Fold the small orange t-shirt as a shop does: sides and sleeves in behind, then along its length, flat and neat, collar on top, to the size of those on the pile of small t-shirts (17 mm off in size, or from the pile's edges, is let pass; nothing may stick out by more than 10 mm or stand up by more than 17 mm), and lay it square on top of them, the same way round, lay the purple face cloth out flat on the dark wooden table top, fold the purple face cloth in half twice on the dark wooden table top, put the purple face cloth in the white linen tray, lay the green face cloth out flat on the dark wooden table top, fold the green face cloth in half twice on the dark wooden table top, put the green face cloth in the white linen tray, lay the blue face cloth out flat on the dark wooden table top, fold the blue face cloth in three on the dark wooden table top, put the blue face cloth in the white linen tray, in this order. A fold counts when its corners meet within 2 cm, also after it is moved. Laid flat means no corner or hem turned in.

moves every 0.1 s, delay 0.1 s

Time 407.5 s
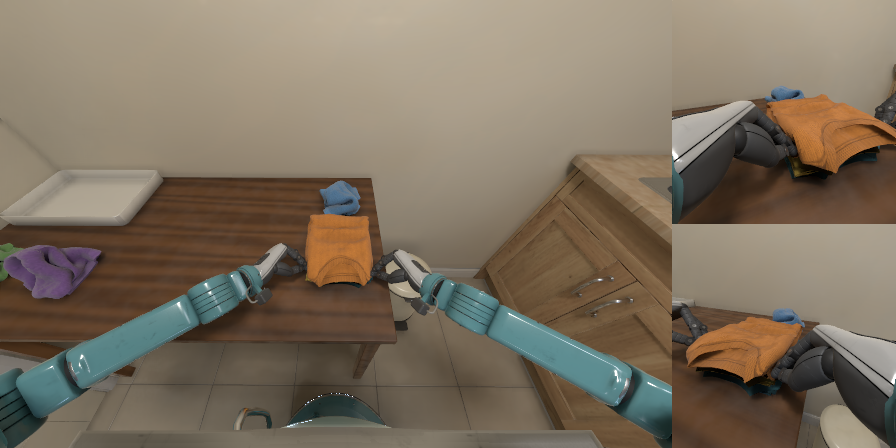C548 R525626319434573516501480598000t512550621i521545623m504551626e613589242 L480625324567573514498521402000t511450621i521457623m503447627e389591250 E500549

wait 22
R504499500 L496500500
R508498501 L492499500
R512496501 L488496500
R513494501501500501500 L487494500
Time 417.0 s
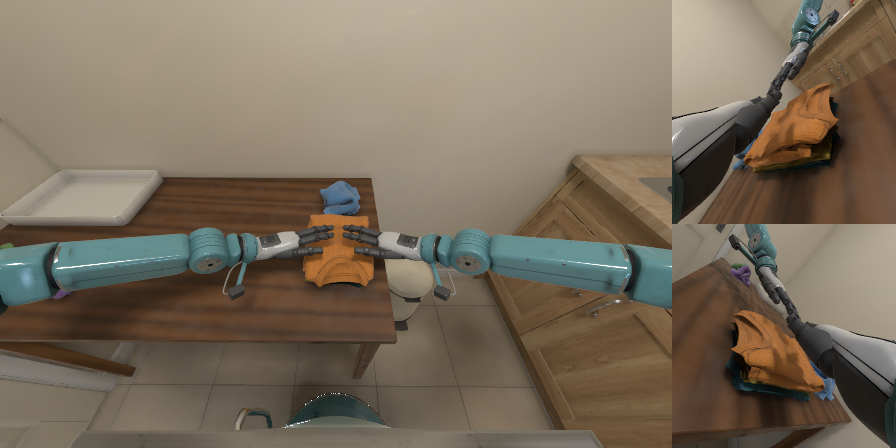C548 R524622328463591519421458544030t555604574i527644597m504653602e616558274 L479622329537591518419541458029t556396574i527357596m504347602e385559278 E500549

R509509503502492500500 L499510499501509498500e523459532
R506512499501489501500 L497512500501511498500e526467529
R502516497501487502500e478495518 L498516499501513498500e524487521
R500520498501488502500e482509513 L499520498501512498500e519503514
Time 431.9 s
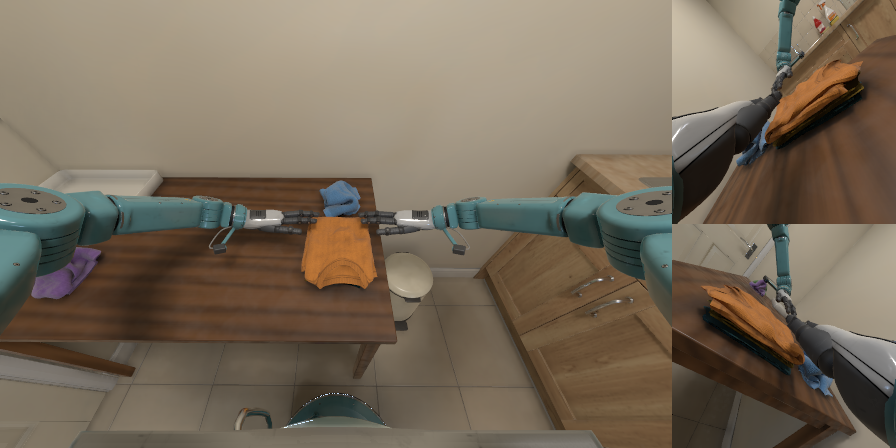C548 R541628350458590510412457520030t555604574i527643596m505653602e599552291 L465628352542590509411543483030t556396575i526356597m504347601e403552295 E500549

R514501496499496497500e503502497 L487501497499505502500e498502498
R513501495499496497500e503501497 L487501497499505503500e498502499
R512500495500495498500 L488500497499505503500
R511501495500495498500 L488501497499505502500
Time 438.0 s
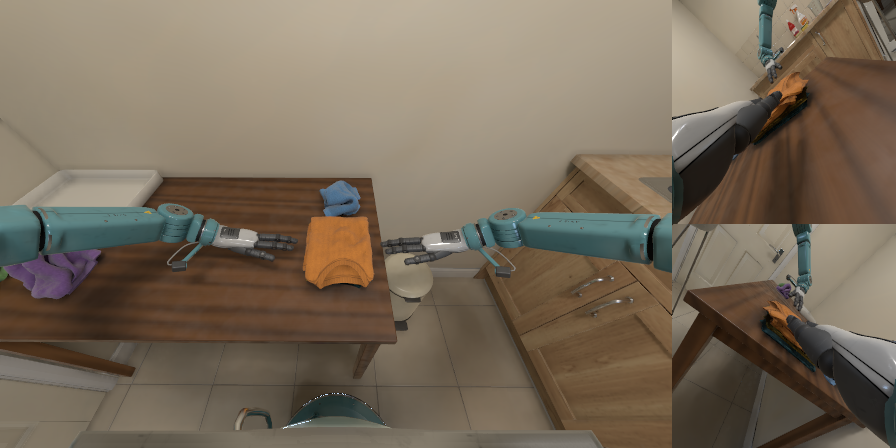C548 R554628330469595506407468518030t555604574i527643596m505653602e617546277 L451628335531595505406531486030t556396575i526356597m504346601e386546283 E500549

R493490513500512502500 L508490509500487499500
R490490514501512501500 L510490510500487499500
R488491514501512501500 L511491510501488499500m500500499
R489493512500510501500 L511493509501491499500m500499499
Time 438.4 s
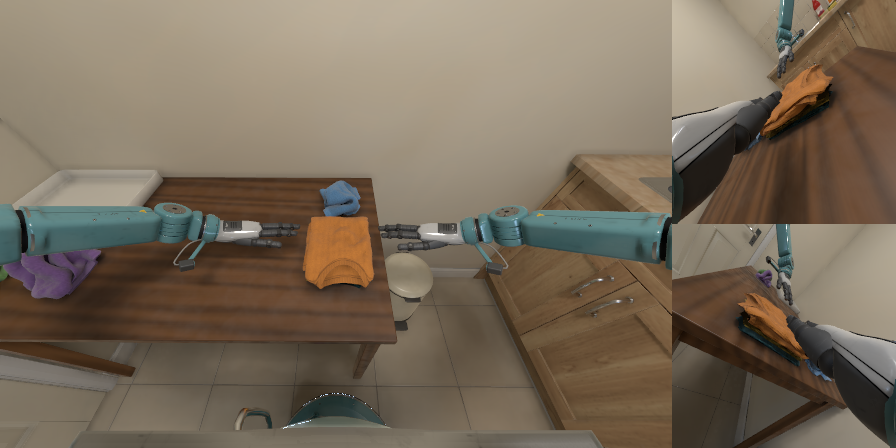C548 R551624336469594512412467534030t555604574i527643596m505653602e618545276 L454624339531594511411533469030t556396575i526356597m504346602e385544282 E500549

R491495510500507501500 L509495507500493499500m500500499
L506497504
R498499502
hold
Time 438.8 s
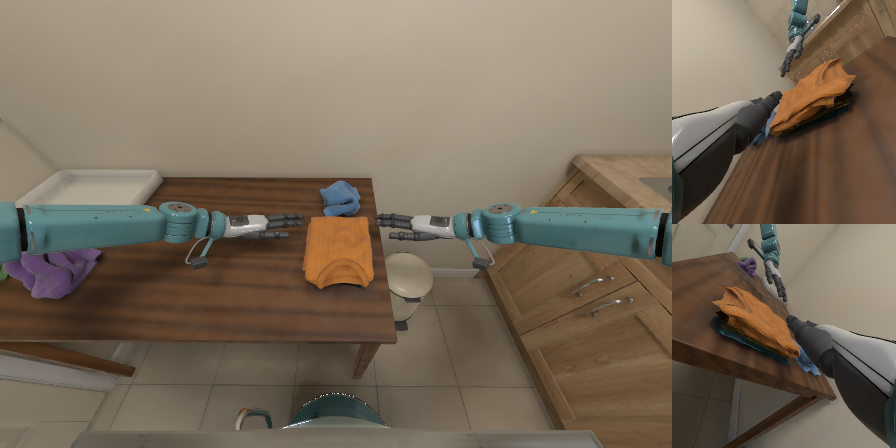C548 R548622340469594515415466541030t555604574i527643596m505653602e617545277 L457622341531594514414534461030t556396575i526356597m504347602e385544282 E500549

hold
hold
R501494497500504499500 L498494498500497501500
R502487494499507498500 L496487495499493502500
R503479491498511497500 L494478491498489503500
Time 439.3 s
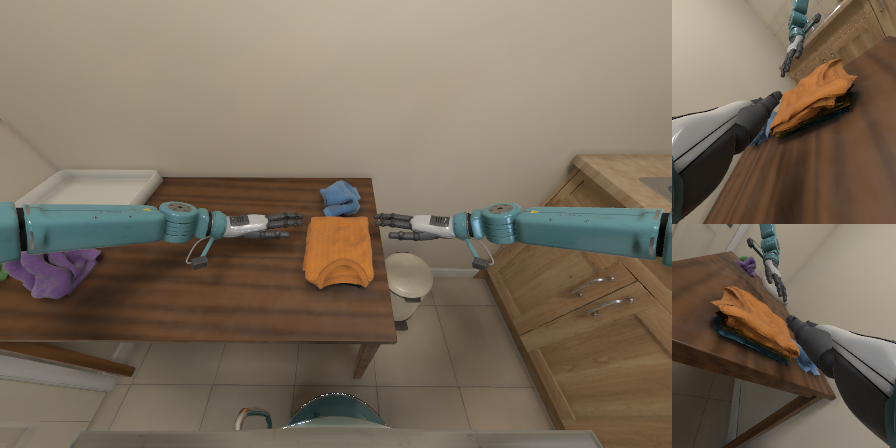C548 R548620339470594516417466544030t555604574i527643596m505653602e618542275 L457620341530594514415533459030t556396575i526356597m504347601e384541281 E500549

R504474490497514496500 L492474489498487504500
R504472489497515496500 L491473488498485504500
R503474489498514496500 L490475489497485503500
R503479492498512497500e500473494 L491479492497488503500e496473491
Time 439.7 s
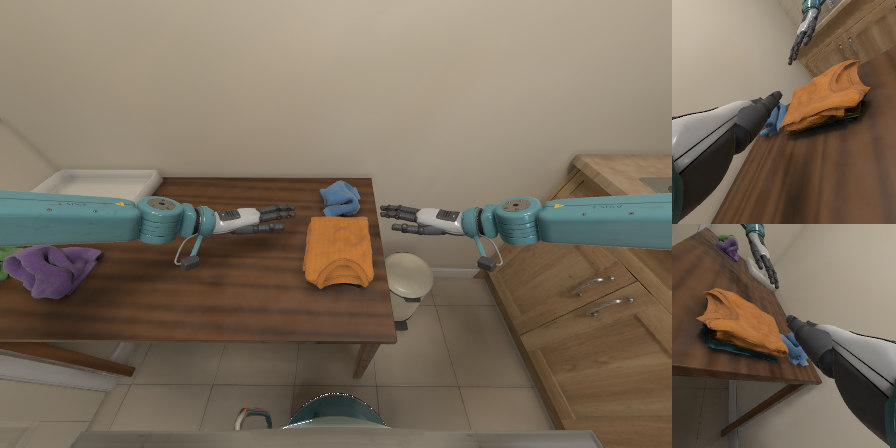C548 R550610335478596517425472561030t555604574i527643596m505653602e620527272 L453610337522596517423528442030t556396575i526356597m504347601e380527276 E500549

R502486494497509498500e503487492 L493485494497491503500e496483491
R502490494497506498500e504494492 L494489494497492502500
R501489494497506498500e503493493 L494488494497492502500
R501484492497509497500e502489492 L491484493497489502500
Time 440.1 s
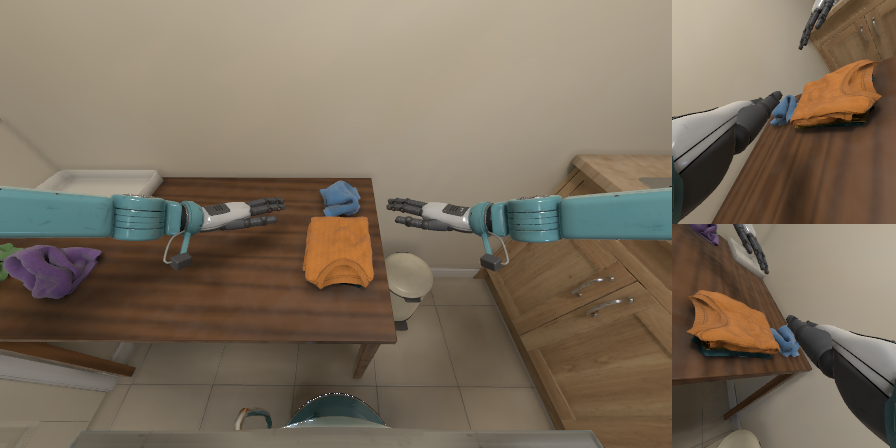C548 R551604332484597516433477570030t555604574i527643596m505653602e621522269 L450604334517597516432523431030t556396575i526356597m504347601e379521272 E500549

R501480491496511497500e505489489 L488480491496487503500
R501478490496512497500e506492488 L485480490496485503500e487500478
R502479490496513497500e505495490 L485479490496485503500e487503477
R502481490496513497500e504498492 L485481490495485503500e490503480
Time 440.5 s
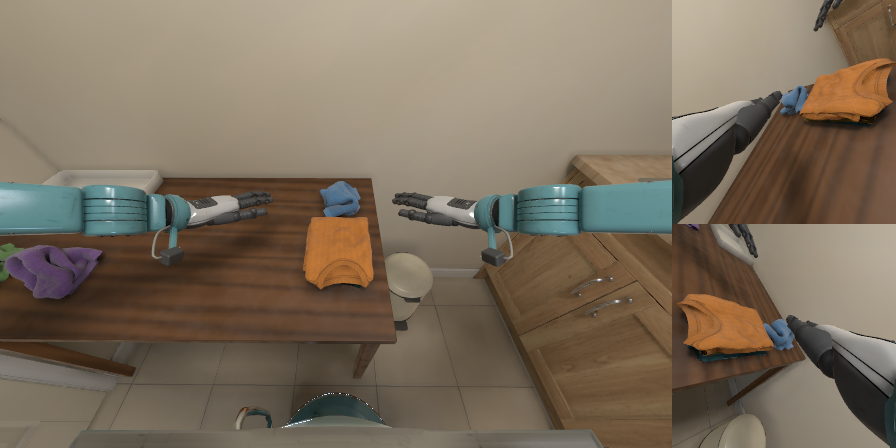C548 R552597329489598514442483580030t555604574i527643596m505653602e623520266 L445597331511598514443518420030t556396575i526356597m504347601e375520267 E500549

R501482491496512497500e503499494 L485481491496485503500e492502483
R500486492496510497500e501499498 L487486493497488503500e493505487
R500490495497508498500e499499501 L490490495497491502500e495504491
R500495498 L494496497498495501500
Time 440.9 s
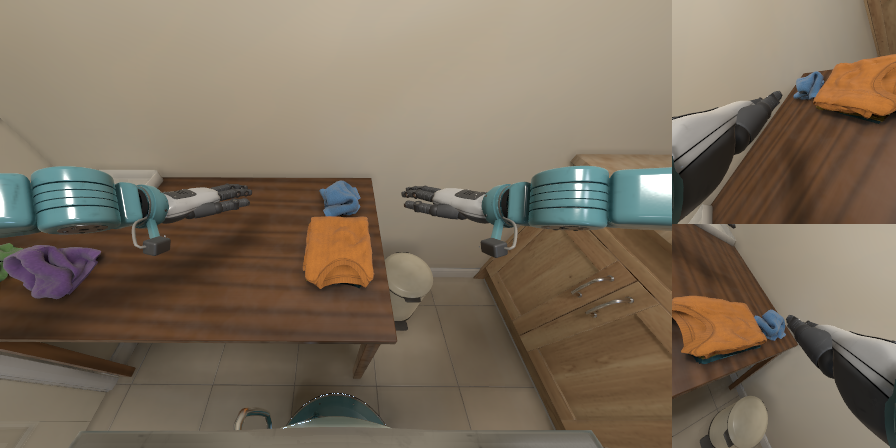C548 R552589325496600509458490590030t555604574i527643596m505653602e624518263 L438589327504599510462510408030t556396575i526356597m504347601e371521258 E500549

hold
L500500500
hold
hold
hold
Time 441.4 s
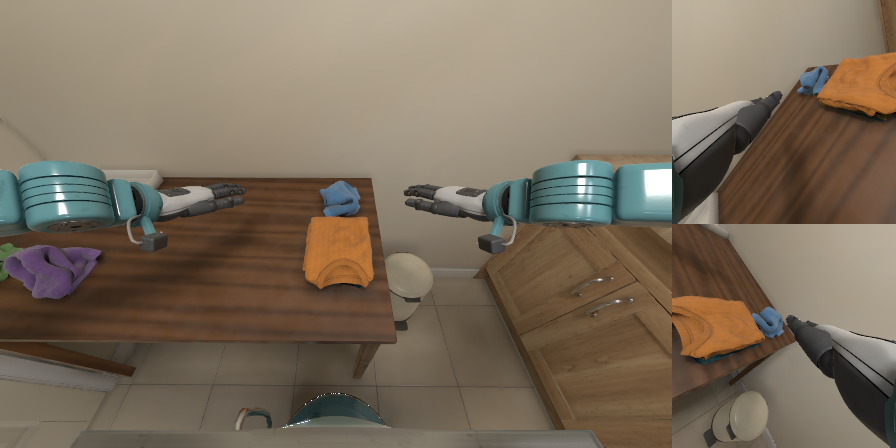C548 R552589324497600508460491591030t555604574i527643596m505653602e624519263 L437589326503600508464509407030t556396575i526356597m504347601e371522258 E500549

hold
Lt508505503i499505506m500502503
Lt522529518i498515515m500513512
Lt516559536i496524520m500529520
Lt485583545i496531520m500532517
Lt444584532m500526510
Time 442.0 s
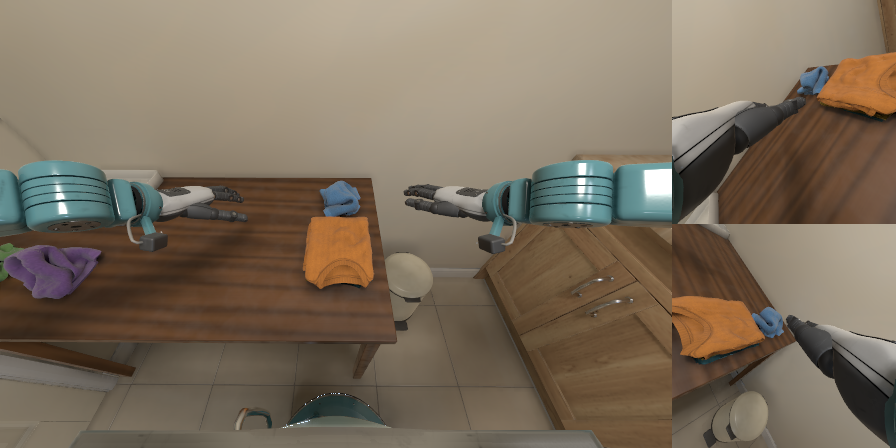C548 R552589324497600508460491591030t555604574i527643596m505653602e624519263 L437589326503600508464509407050t576436601i523375614m504368618e371522258 E500549

Lt448559514m500516505
Lt464532500i499505503m500512503
Lt489514497m500508501
Lt493506498
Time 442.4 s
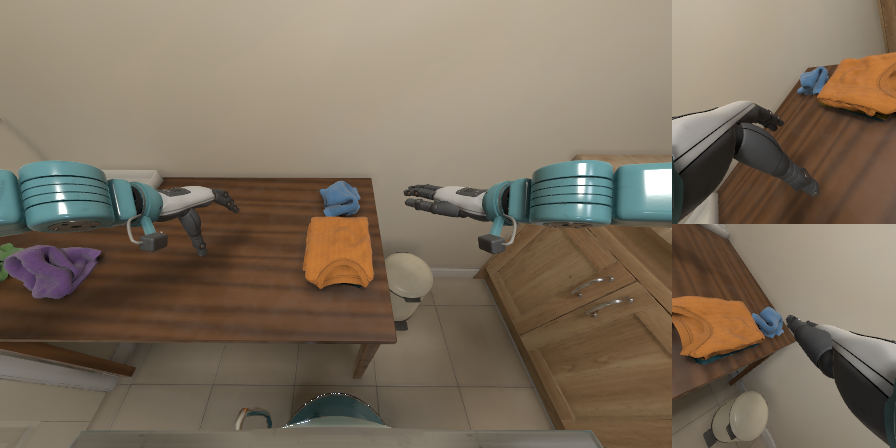C548 R552589324497600508460491591030t555604574i527643596m505653602e624519263 L437589326503600508464509407096t519509624i521393624m504392625e371522258 E500549

Ri500500501
Rt510493504i499495506m500498503
Rt523469520i497487514m500488511
Rt515440538i496473522m500473519
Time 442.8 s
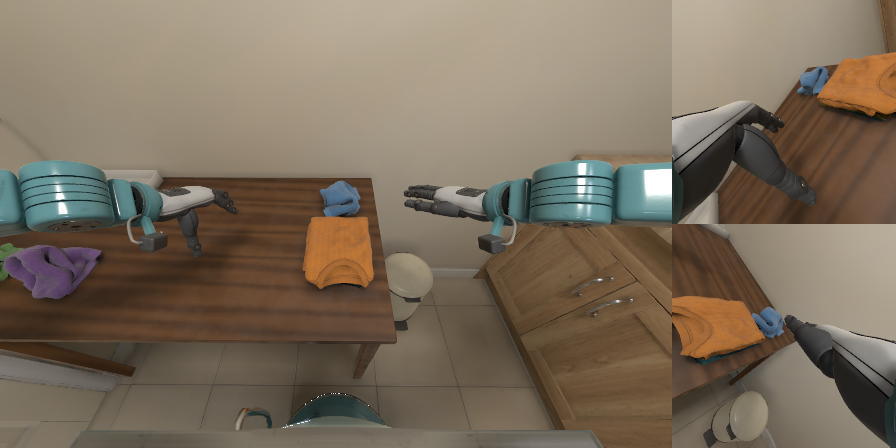C548 R552589324497600508460491591034t566595580i526638603m505650606e624519263 L437589326503600508464509407096t515512623i521396625m504394625e371522258 E500549

Rt481416545i496473519m500464517
Rt441415531m499470511
Rt445441512i498487506
Rt471471499i499492503m500490502
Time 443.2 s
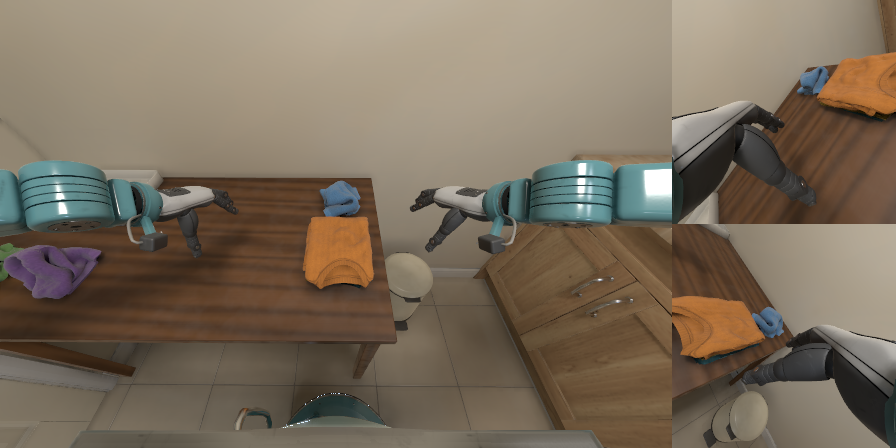C548 R552589324497600508460491591091t537507626i522612622m504613624e624519263 L437589326503600508464509407096t515512623i521396625m504394625e371522258 E500549

Rt489488497
Rt495495498
hold
hold
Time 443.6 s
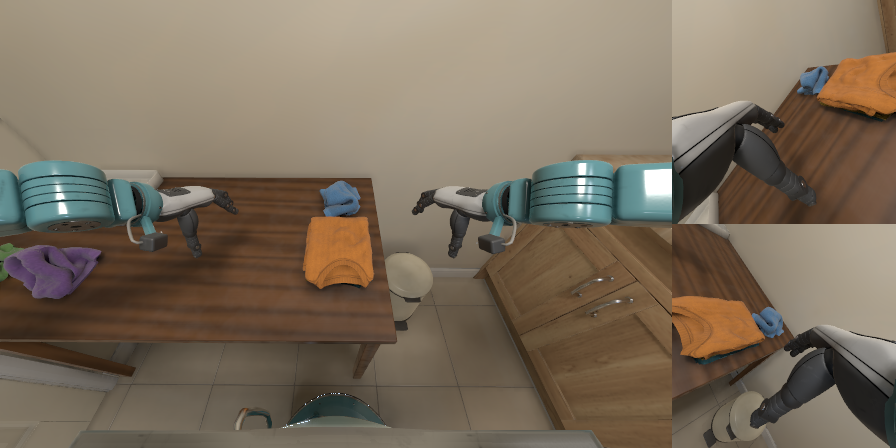C548 R552589324497600508460491591096t516488623i521605624m504607625e624519263 L437589326503600508464509407096t515512623i521396625m504394625e371522258 E500549

B500503500
B500509500
B501518500
B501528500
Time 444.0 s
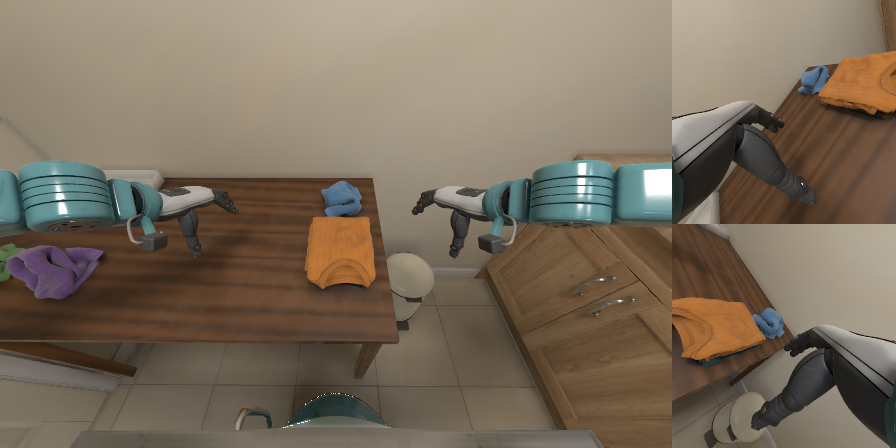C548 R552589324496600508460491591096t516488623i521605624m504606625e624519263 L437588326503600508464509407096t515512623i521396625m504394625e371522258 E500549

B502537501
B502544501
B503550501
B503556500
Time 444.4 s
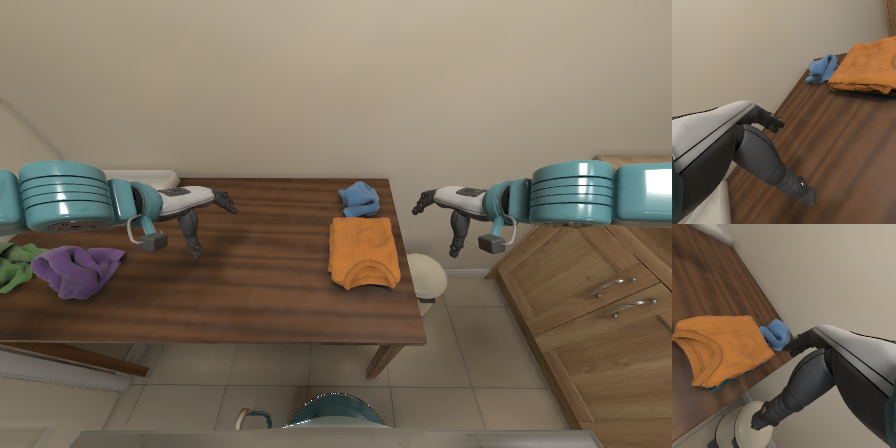C548 R552589324496600508460491591096t516488623i521605624m504606625e624519263 L437589326503600508464509407096t515512623i521396625m504394625e370522258 E500549

B503561500
B503565501
B503568501
B503569501
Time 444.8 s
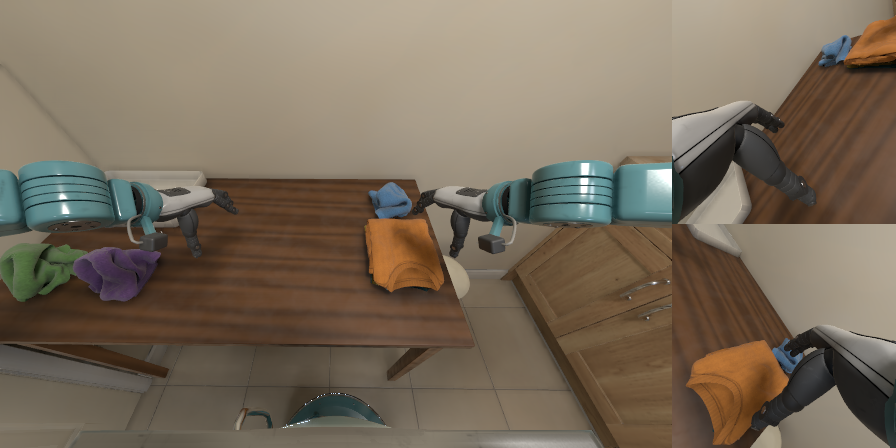C548 R552589324497600508460491591096t516488623i521605624m504606625e624519263 L437589326503600508464509407096t515512623i521396625m504394625e370522258 E500549

B503569501
B503568501
B503566501
B503562500
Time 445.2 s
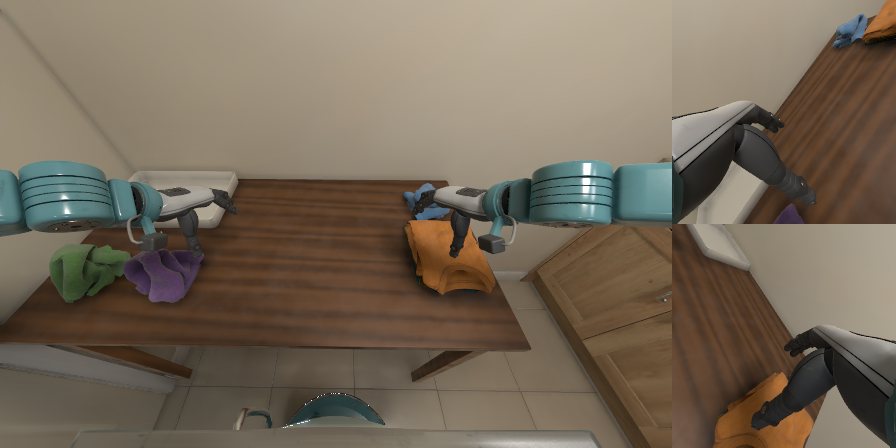C548 R552589324497600508460491591096t516488623i521605624m504606625e624519263 L437589326503600508464509407096t515512623i521396625m504394625e371522258 E500549

B503557500
B503551501
B502545501
B502538500
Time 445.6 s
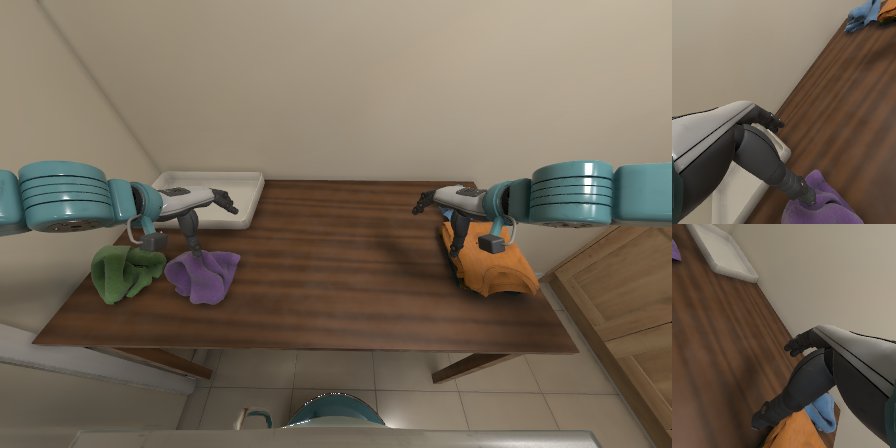C548 R552589324497600508460491591096t516488623i521605624m504606625e624519263 L437589326503600508464509407096t515512623i521396625m504394625e371522257 E500549

B502530500
B501521501
B500512500
hold
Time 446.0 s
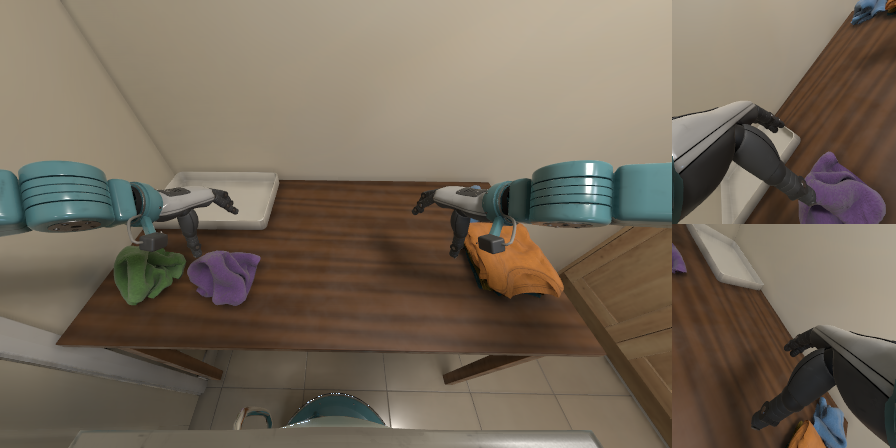C548 R553589324497600508460491591096t516488623i521605624m504606625e624519263 L437589326503600508464509407096t515512623i521396625m504394625e371522257 E500549

hold
hold
hold
hold
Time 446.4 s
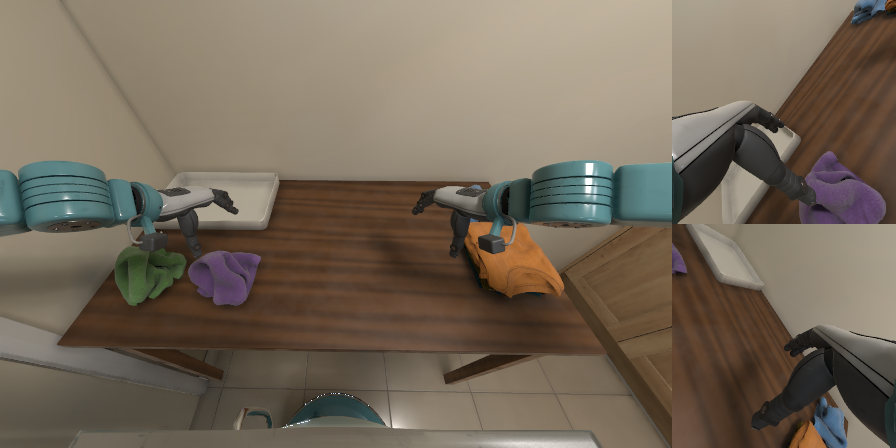C548 R552589324497600508460491591096t516488623i521605624m504606625e624519263 L437589326503600508464509407096t515512623i521396625m504394625e371522258 E500549

hold
hold
hold
hold
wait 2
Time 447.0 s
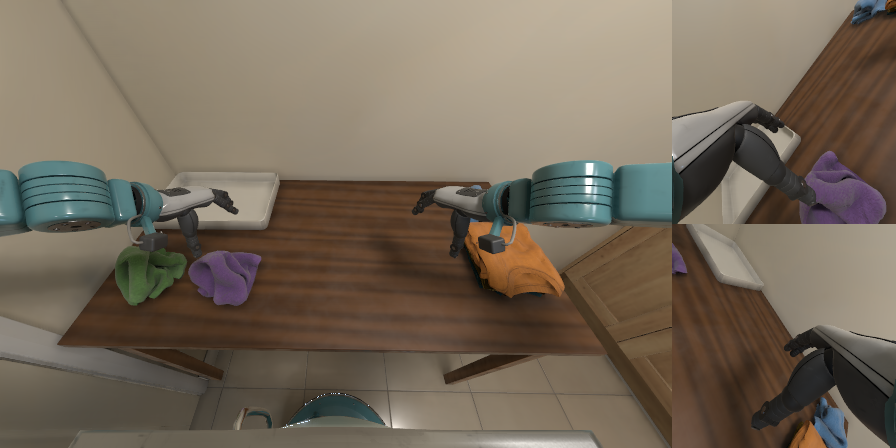C548 R552589324497600508460491591096t516488623i521605624m504606625e624519263 L437589326503600508464509407096t515512623i521396625m504394625e371522258 E500549

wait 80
Le498505499
Le496514498
Le496519498
Le496518498
